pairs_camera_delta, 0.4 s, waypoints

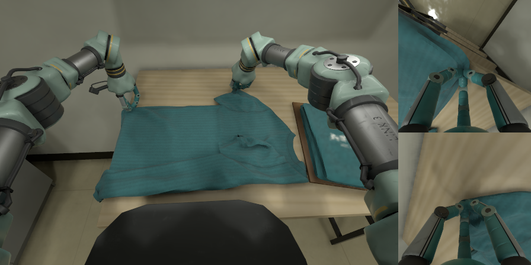R 163 -200 813, -3 23 97, 5 97 -23, 0, tips 0 -3 147, 7 3 148, -7 3 148. L -270 -105 748, 0 61 79, -89 -36 28, 2, tips 0 5 147, 8 -7 146, -7 -8 147. Base. Head -3 50. Camera 537, 0 -64 -77

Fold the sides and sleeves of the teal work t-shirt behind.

R: position x=+0 y=-11 z=-8 rotation rx=+0.4 ry=+0.0 rz=+0.0 grip=+57 thumb thumb_x=+0 thumb_y=+33 thumb_z=-27 index index_x=-40 index_y=-23 index_z=-42 middle middle_x=+42 middle_y=-24 middle_z=-45 | L: position x=+0 y=-2 z=-10 rotation rx=-0.1 ry=+0.0 rz=-0.1 grip=+45 thumb thumb_x=+0 thumb_y=-35 thumb_z=-27 index index_x=-34 index_y=+22 index_z=-35 middle middle_x=+38 middle_y=+25 middle_z=-40 | base forward=+1 left=+0 turn_left=+0.0 | head pan=+0.1 tilt=+0.0
